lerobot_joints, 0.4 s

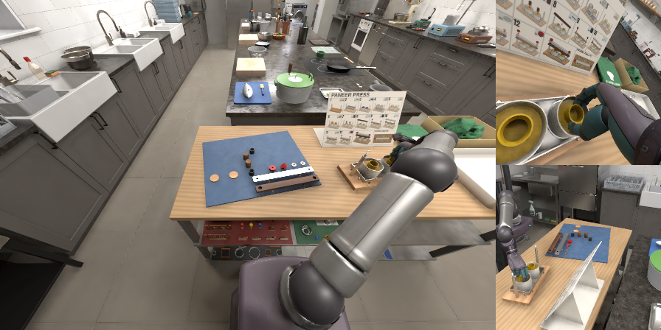R joints 50 56 -5 48 25 43 -35, 557 -539 944, 0 0 -100, 87 -50 0, 32, tips 15 22 124, 24 70 125, 6 69 125, -10 43 56, -22 42 51. Torso joints 627. Base. Head 0 48. Camera 21 151 1511, 67 0 -74, 0 -100 0
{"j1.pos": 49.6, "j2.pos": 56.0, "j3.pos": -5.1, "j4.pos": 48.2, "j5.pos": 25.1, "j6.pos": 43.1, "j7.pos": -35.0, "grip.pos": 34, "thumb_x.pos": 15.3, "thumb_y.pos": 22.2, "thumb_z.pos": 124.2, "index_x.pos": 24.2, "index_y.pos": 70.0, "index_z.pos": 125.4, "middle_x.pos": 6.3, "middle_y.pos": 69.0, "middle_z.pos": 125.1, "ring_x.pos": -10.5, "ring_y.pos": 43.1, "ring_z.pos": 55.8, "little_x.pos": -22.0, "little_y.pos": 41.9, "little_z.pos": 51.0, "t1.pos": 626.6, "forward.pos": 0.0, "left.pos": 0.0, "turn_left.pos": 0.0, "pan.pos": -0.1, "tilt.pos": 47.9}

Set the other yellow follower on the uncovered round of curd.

{"j1.pos": 49.6, "j2.pos": 56.0, "j3.pos": -5.1, "j4.pos": 48.2, "j5.pos": 25.1, "j6.pos": 43.0, "j7.pos": -35.0, "grip.pos": 46, "thumb_x.pos": 15.4, "thumb_y.pos": 16.3, "thumb_z.pos": 124.4, "index_x.pos": 24.0, "index_y.pos": 76.5, "index_z.pos": 125.4, "middle_x.pos": 6.3, "middle_y.pos": 75.9, "middle_z.pos": 125.1, "ring_x.pos": -10.6, "ring_y.pos": 42.2, "ring_z.pos": 57.6, "little_x.pos": -21.3, "little_y.pos": 40.9, "little_z.pos": 52.5, "t1.pos": 626.6, "forward.pos": 0.0, "left.pos": 0.2, "turn_left.pos": 0.0, "pan.pos": -0.2, "tilt.pos": 47.9}
